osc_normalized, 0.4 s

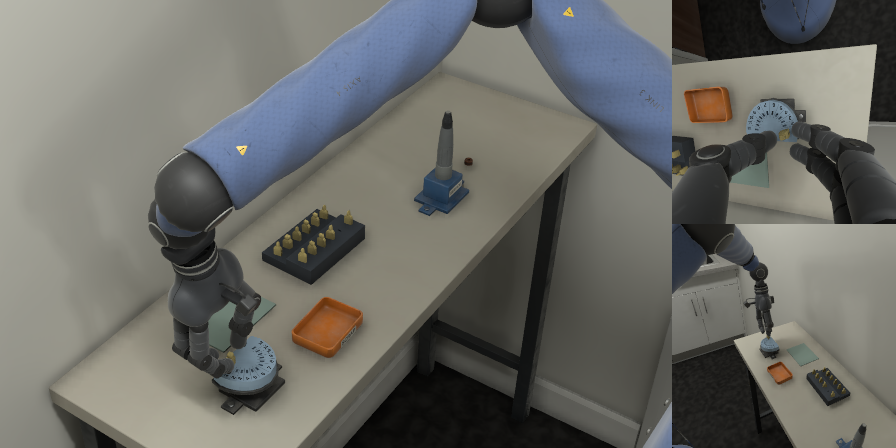R 691 222 103, 3 -20 -98, -13 97 -20, 17, tips 0 -20 176, 15 19 178, -15 19 178. Base. Camera -181 796 1126, 59 -52 -62, -67 -75 0

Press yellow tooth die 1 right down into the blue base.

[-0.007, 0.065, 0.009, 0.000, 0.000, 0.000, 0.78, 0.000, 0.000, 0.000, 0.000, 0.000, 0.000, 0.000, 0.000, 0.000, 0.000, 0.000, 0.000]
